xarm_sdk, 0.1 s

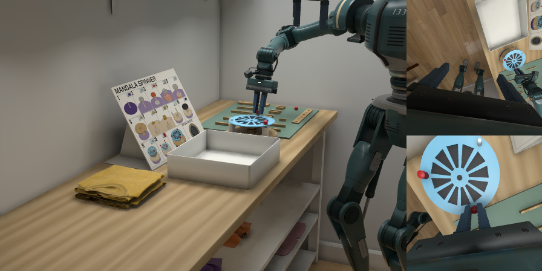R 415 -323 114, 20 6 -98, 39 -92 2, 15. L 507 51 477, 0 0 -100, 0 -100 0, 110. Base. Camera 1766 1500 668, -50 -82 -28, -86 52 0
right.set_servo_cartesian([414.7, -323.3, 113.7, 178.8, -11.9, 23.1])
right.set_gripper_position(115)
left.set_servo_cartesian([506.8, 50.8, 477.3, 180.0, -0.1, 0.0])
left.set_gripper_position(850)
base.move(0.0, 0.0, 0.0)

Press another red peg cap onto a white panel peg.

right.set_servo_cartesian([415.3, -322.4, 108.0, 178.8, -11.9, 23.1])
right.set_gripper_position(0)
left.set_servo_cartesian([506.8, 50.9, 477.3, 180.0, -0.1, 0.0])
base.move(-0.1, 0.1, 0.0)
